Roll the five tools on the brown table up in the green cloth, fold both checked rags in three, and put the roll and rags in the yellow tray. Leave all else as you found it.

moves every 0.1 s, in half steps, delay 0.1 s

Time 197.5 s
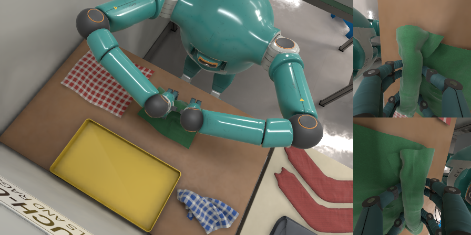C571 R507710335522588541533453582034t500474646i512525647m488525647e449638366 L529710327512588545467547418034t500526645i512475646m488475647e593639289

R494498491527500490500 L497496491526500489500
R496498490528498489500e520528475 L496496493526500489500
R497498489527500488500 L496498490526500489500
R497498491526500489500 L497500491528500489500
R494500491527500490500 L497500491528500489500
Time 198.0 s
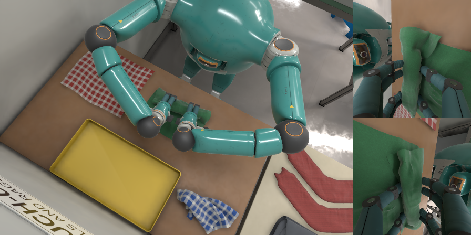C571 R507708333531572562527431568034t500474646i512525647m488525647e453647359 L528709325520573565473568432034t500526645i512475646m488475647e588647287

R496500490527500490500 L496498493526500489500e476526501
R496500490527500490500 L494498491526500489500
R497500491524498490500 L496500490524500490500i500499500
R497502491511500494500 L497502491510500496500
R497498491496500501500t500499500i500501500m500501500 L497498491496500501500t500501500m500499500
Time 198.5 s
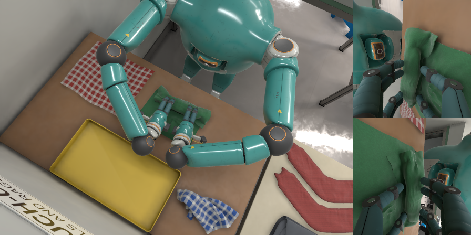C571 R506708331536552577519415549034t500474646i512525647m488525647e459657353 L527709323526552581481585452034t500526645i512475646m488475647e582656287

R496496493489500506500 L497498494489500503500
R497498494489500506500 L497500494487500504500i500499500
R499500493487500504500m500501500 L497500491489500506500m500499500
R497500491487500504500t500498500i500502500m500502500e497476506 L497500491489500506500t500502500i500498500m500498500
R497500494484500507500e494470508 L497498494484500507500
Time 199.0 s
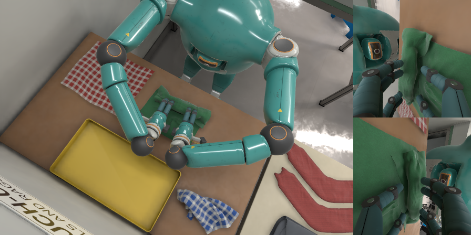C571 R505708328535559573522419555036t500473646i512526647m488526647e459655354 L526709321525559577479581445036t500527645i512474646m488474647e583653287

R499500499480500508500t500498500i500503500m500502500 L499498499480500508500t500503500i500498500m500498500
R500498500480500508500 L499498499480500508500
R500500497480500508500t500498500i500502500m500502500 L500500497480500508500t500502500i500498500m500498500
R500500497479500510500 L500500497480500508500
R499500499480500508500t500498500i500502500m500503500 L500500497480500508500t500502500i500497500m500497500
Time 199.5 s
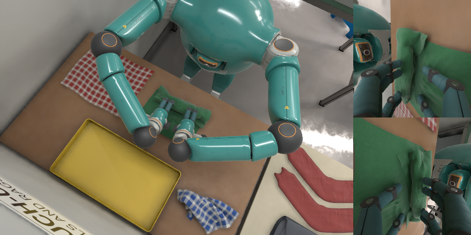C571 R504708327530573562527431568041t500470646i512529647m488528647e456648357 L526709320520572566473569433041t500530645i512472646m488472647e586648287

R499500499479500507500t500498500m500502500 L499502499479500510500m500498500
R499502499479502507500t500498500i500502500m500503500 L499502499479500510500t500502500i500497500m500497500e511470506
R500502497479500510500t500498500 L499502499479500507500
R500502497480500508500m500501500e493474515 L499500499482500507500m500499500
L500500497489500506500
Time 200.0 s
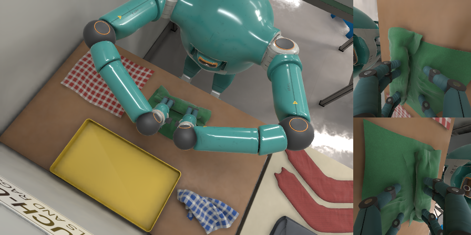C571 R504708326524585546531448580047t500468646i512531647m488532647e452642362 L526709319515585550469552421047t500532645i512468646m488468647e590641288

R500500500496500501500
hold
hold
hold
hold
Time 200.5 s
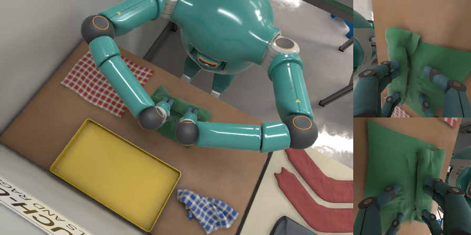C571 R504709326522588541532453582048t500467646i512531647m488532647e452640363 L525709318512588546467547418047t500533645i512468646m488468647e591639289

hold
R499496501499500501500t500495500i500505500m500504500 L501496501496500501500t500506500i500495500m500495500
R500488503494500503500t500489500i500512500m500511500 L501490504491500503500t500512500i500489500m500487499
R501478507486500505500 L503480506486500505500
R503470511480500508500t500498500i500502500m500503500 L507472507480498508500t500503500i500497500m500497500
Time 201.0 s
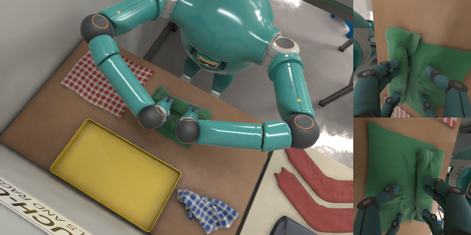C571 R504708326521589540533455583055t500463646i512535647m488535647e451638364 L526708319512589543467544417056t500537645i512464646m488464647e591638289

R501466521474502511500t500494500i500506500m500507500 L514466514474498511500t500507500i500493500m500494500
R498468530470502512500t500488500i500512500m500512500e481448552 L521468519472500511500t500511500i500488500m500490500
R495474538470500512500e481448558 L529474524470500512500m500489500
R495482544470500512500 L535480527470500512500
R495486544474500511500 L534486526473500510500
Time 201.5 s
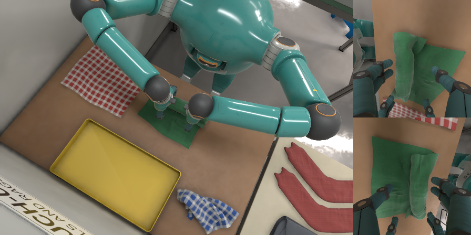C571 R503700332512598517536480591084t500449646i512550647m488550647e446626376 L530701322502598521465520409084t500551645i512450647m488450646e599627293

R495488538479500510500 L527488522477500508500
R497492525484500507500 L520492514484500507500e516492504
R497496514490500504500e491498517 L513494510490500504500e509504497
R499498504
R499500501
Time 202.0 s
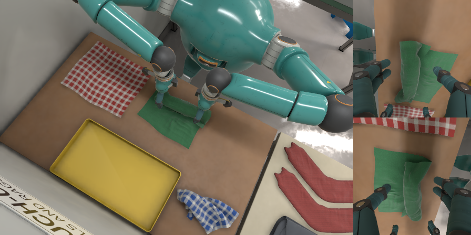C571 R503697340505600498537500593089t500446646i512553647m488552647e442621386 L536698327495600502464500407089t500554645i512447646m488447646e605622296

hold
hold
R501502496t500506500i500497500m500496500 L497502500501502499500t500494500i500505500m500505500
R503504492501502499500t500514500i500490500m500488500 L490506498501504499500t500486500i500512500m500513500
R506508483503506497500i500489500 L480510497504506499500i500512500
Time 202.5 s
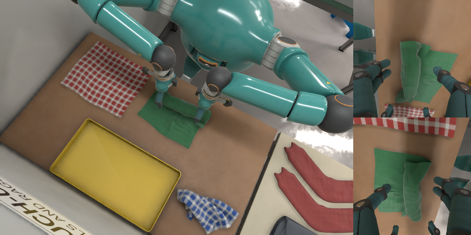C571 R503697340505600498537500593088t500447646i512552647m488552647e442621386 L536698327495600502463500407088t500553645i512448646m488448646e605622295

R509512475504508496500t500508500i500489500m500488500 L472514497506510497500t500492500i500512500m500513500
R510518468507510496500t500503500i500490500m500495500 L466518497509512497500t500497500i500505500m500505500
R510520468507510496500t500502500i500495500m500495500 L467522498509512497500t500498500i500505500m500505500
R507524476504508496500t500503500i500496500m500496500 L477526497504508499500t500496500
R504524487t500500499i500499500m500499500 L490528498t500498500
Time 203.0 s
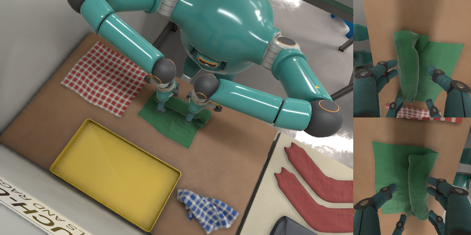C571 R505701333508600503544494590062t500459646i512538647m488539647e445625379 L529702326498600508455507411061t500540645i512461646m488462646e597626293

R501520496t500504499i500495499m500497499 L497522500t500494500i500505500m500505500
R501514499t500502500i500499500m500499500 L500516500t500498500i500501500m500501500
Rt500504500i500497500m500497500 Lt500495500i500504500m500504500
Rt500501500i500501500m500500501 Lt500501500i500499500m500498500
hold
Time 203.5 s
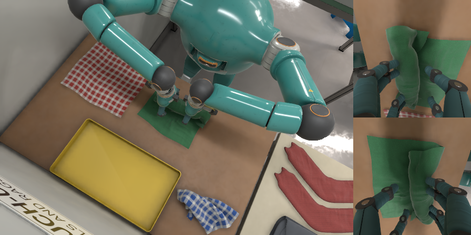C571 R505705331509600503546493589055t500463645i512535647m488535647e445627376 L528707326498600509454507411052t500535645i512465646m488466646e595629292

Rm500501500 Lm500498500
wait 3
R500502500 L500502500
hold
L500504500
R500502500
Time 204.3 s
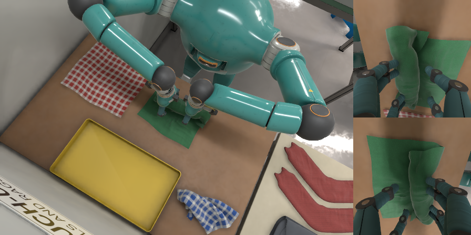C571 R505705331509600503545493589055t500464645i512536647m488536647e445627376 L528708326498600509454507411054t500536645i512465646m488465646e595629292

hold
R500502500 L499502501
hold
R500502500 L500502500
hold
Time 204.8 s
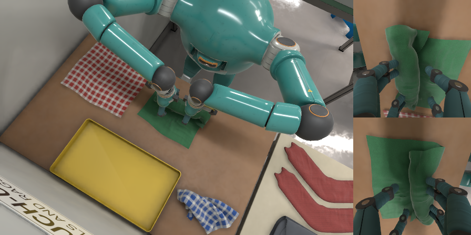C571 R505706331509600503545493589055t500464645i512536647m488536647e445627376 L527708326498600508454507411054t500536645i512465646m488465646e594629292

L500502500
R500502500 L500502500
L500502500
R501502501 L500502500
L500502500
L500502500
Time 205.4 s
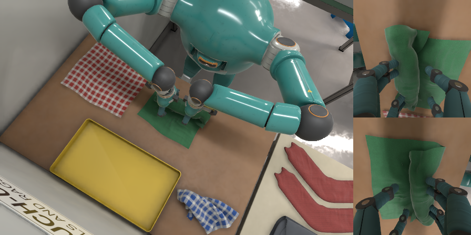C571 R506706332509600503545493589055t500464645i512536647m488536647e445628376 L527709326498600509454507411054t500536645i512465646m488465646e594629292

hold
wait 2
R500502500
L500502500
R500502500
L501502501
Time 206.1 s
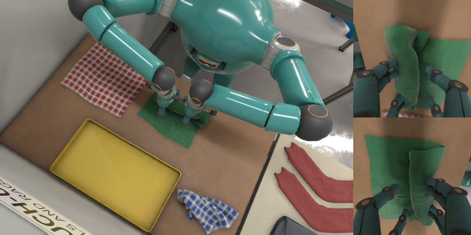C571 R506707332509600503545493589055t500464645i512536647m488536647e445628376 L527709326498600508454507411054t500536645i512465646m488465646e594629292

R500502500 L501502501
L500502500
R500502500 L500502500
L500502500
R500502500 L500502500
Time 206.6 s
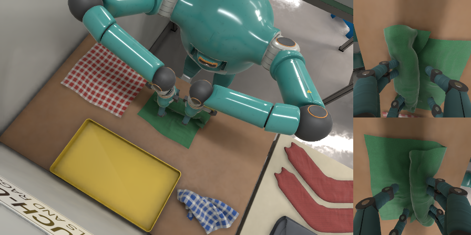C571 R506707332509600503545493589055t500464645i512536647m488536647e445628376 L528710326498600509454507411054t500536645i512465646m488465646e594630292

L499502501
R500502497 L499502499
R497502494 L496502493
R496500493 L494502491
R496500493 L494502491
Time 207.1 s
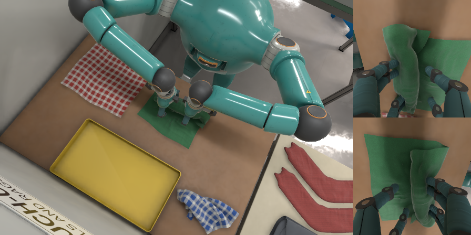C571 R505708331509600503545493589055t500464645i512536647m488536647e445628376 L527710326498600509454507411054t500536645i512465646m488465646e594630292

R496502493 L494502491
R496502493 L494502491
R496502493 L494502491
R496502493 L496502490
R496502493 L496502490
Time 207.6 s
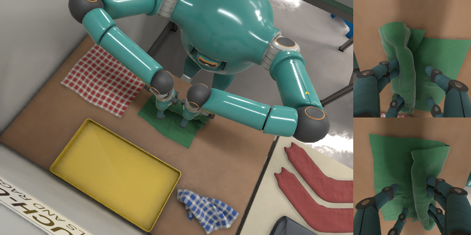C571 R504708329509600503545493589055t500464645i512536647m488536647e445629375 L526711324498600509454507411054t500536645i512465646m488465646e593631291

R496500493 L494502491
R496500493 L494502491
R496502493 L494502491
R496502493 L494502491
R496502493 L494502491
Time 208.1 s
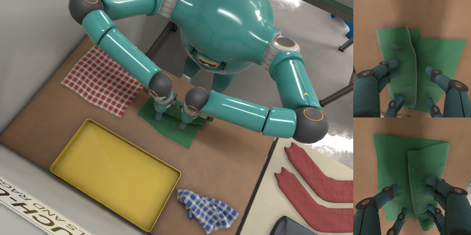C571 R503708327509600503545493589055t500464645i512536647m488536647e445630374 L524711321498600509454507411054t500536645i512465646m488465646e593632291

R494502491 L494502491
R494502491 L494502491
R497502491 L494502491
R497502491 L494502491
L496502493
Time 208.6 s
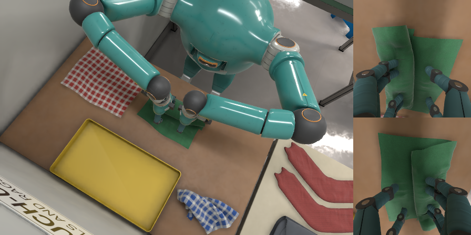C571 R502709325509600503545493589055t500464645i512536647m488536647e445631374 L523712319498600509454507411055t500536645i512464646m488465646e592633291

hold
R499500499 Li500501500
hold
hold
R499500499 L499502499i500502500
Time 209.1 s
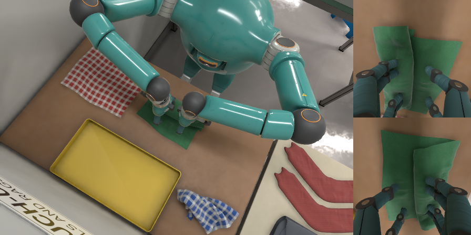C571 R502709324509600503545493589055t500464645i512536647m488536647e445631374 L522712318498600509454507411055t500536645i512464646m488464646e592633291

R497502494 L497502494
R496502493 L496502490
R496502493 L494502489i500502501
R496500490 L493502490
R496500490 L494502491m500500501
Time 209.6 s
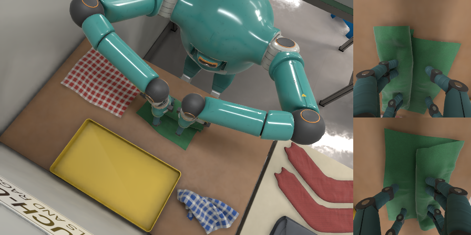C571 R501709323509600503546493589055t500464645i512536647m488536647e445632373 L522712316498600509454507411055t500536645i512464646m488464646e592633291

R494502491 L494502491
R496502493 L494502491
R496502493 L494502491m500500499
R494500491 L496500490m500501499
R494502491 L493500490i500500499
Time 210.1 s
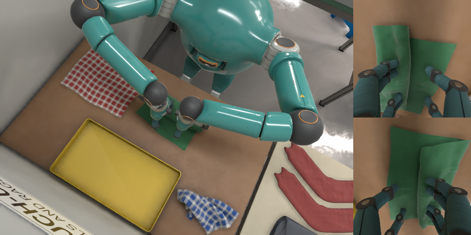C571 R500710321509600503545493589055t500464645i512536647m488536647e445633372 L520712314498600509454507411054t500536645i512466647m488464647e591634290

R494502491 L493500490i500499499
R494502491 L494502491
R496500490 L496502490
R497502491 L496502490
R496502493 L494502491
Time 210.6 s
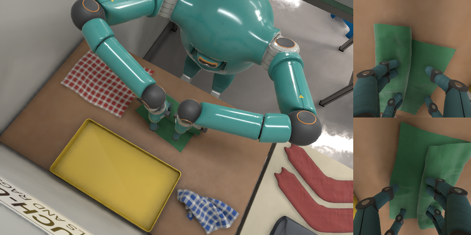C571 R498710318509600503545493589055t500464645i512536647m488536647e446634372 L519712311498600509454507411055t500536645i512465646m488464646e590635290

R494502491 L493502490
R494502491 L493500490m500502500
R496502490 L494502491
R497500491 L494502491
R497500494 L496502493
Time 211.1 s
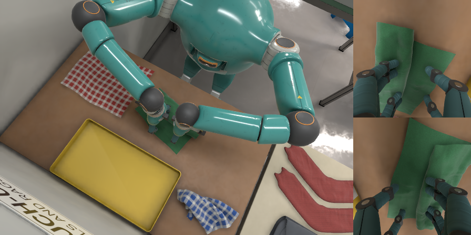C571 R497710316509600503545493589055t500464645i512536647m488536647e446635371 L517712309498600509454507411055t500536645i512465646m488464646e590636290

L499502496m500503500
hold
L500502500500500500500
L500502500m500503501
hold
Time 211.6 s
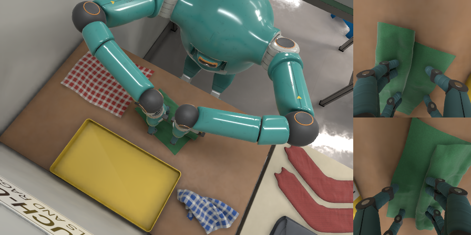C571 R497710315509600503545493589055t500464645i512536647m488536647e446635370 L517712308498600509454507412055t500536645i512465646m488464646e589636290

hold
Lm500503500
hold
R501500501 L501500501m500503500
R504500504 L504500504m500503500
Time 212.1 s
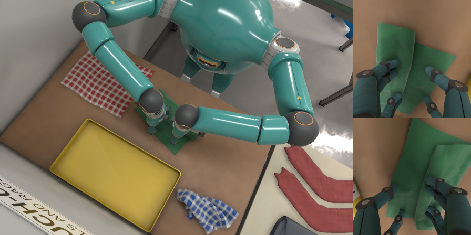C571 R497710315509600503545493589055t500464645i512536647m488536647e446635370 L517712308498600509454507412054t500536645i512465646m488464647e589636290

R507500507 L506498509
R507502510 L508498511
R508502511 L508498511
R510500510 L507500510m500499499
R508500509 L506500511i500499501m500498500
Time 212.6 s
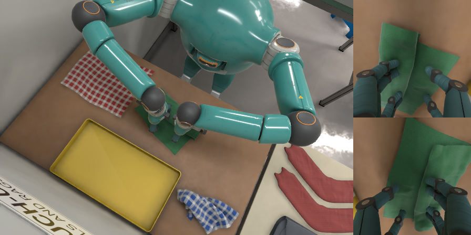C571 R498711317509600503545493589055t500464645i512535647m488536647e446635371 L519712310498600509454507412053t500536645i512465646m488467647e591635290

R507502510 L507502510m500498500
R507500510 L508502511
R508500509 L508502511
R508500509 L507500510i500498500
R507500510 L507500510
